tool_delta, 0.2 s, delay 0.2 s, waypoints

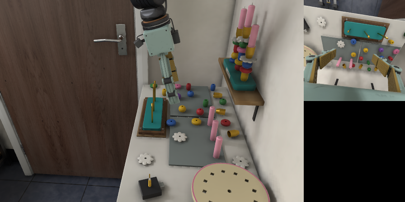R 79 441 762, 27 96 -3, 8 1 100, 149. Base. Camera 599, 0 54 84, 100 1 0

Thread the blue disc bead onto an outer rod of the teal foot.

R523488578499528500438 B500500500
